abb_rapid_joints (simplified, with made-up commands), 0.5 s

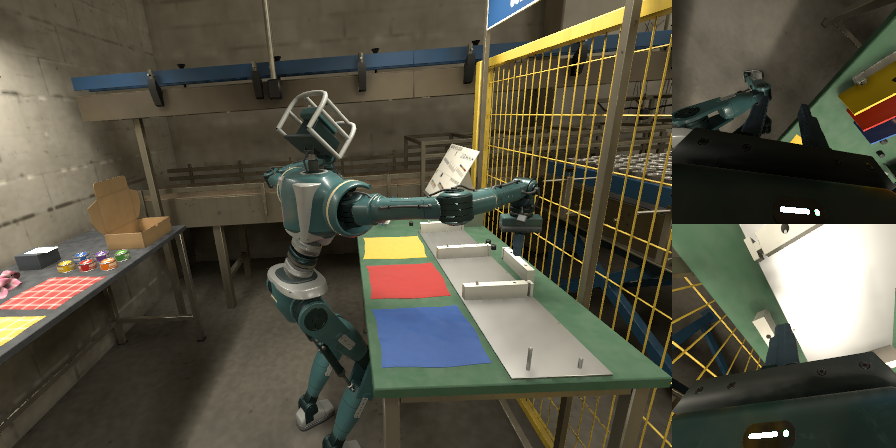R joints 108 67 -109 73 98 -89 -41, 487 -496 101, 0 1 -100, -73 68 0, 0. L joints 102 91 -82 131 105 -106 -59, 287 362 154, -1 -1 -100, 98 -18 -1, 42. Torso joints 353. Base. Camera -498 -1112 559, 45 84 -30, 87 -49 -7
T_ROB_R: MoveAbsJ [107.8,66.6,-109.0,73.2,97.9,-89.4,-41.5], v10, fine, tool0;
T_ROB_R: g_MoveTo 0.0;
T_ROB_L: MoveAbsJ [102.2,91.5,-81.6,130.9,104.5,-105.8,-58.8], v10, fine, tool0;
T_ROB_L: g_MoveTo 41.7;
Set_torso [352.5];
Set_base [0.0,0.0,0.0];

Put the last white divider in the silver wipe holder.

T_ROB_R: MoveAbsJ [104.8,59.8,-107.7,66.0,99.2,-88.7,-46.9], v80, fine, tool0;
T_ROB_R: g_MoveTo 38.5;
T_ROB_L: MoveAbsJ [102.2,91.5,-81.6,131.0,104.5,-105.8,-58.8], v10, fine, tool0;
